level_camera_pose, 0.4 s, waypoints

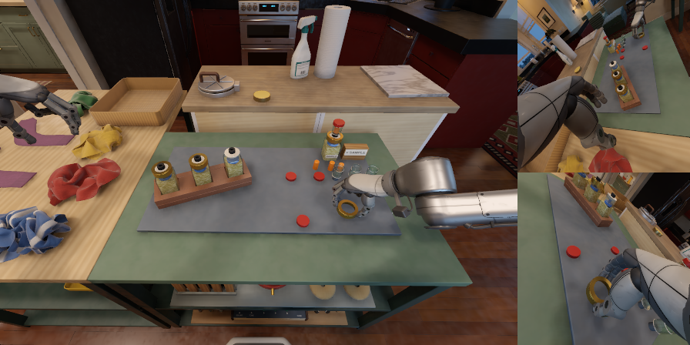R 267 533 371, 0 100 1, -71 -1 70, 51, tips 13 16 134, 26 83 136, 7 83 136, -11 44 63. L -479 294 410, 0 100 0, -85 0 -53, 67, tips 12 -9 134, 25 -93 136, 7 -93 135, -11 -43 71. Base. Head 0 46. Camera 599, 0 72 70, 100 0 0
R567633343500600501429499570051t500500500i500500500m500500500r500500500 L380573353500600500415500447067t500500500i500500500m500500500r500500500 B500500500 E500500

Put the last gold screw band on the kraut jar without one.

R566630343500600500429500571036t501519497i499490499m500490498r500502497 L380573353500600500415500447068i500499500m499499500r500499500 B500501500 E503500
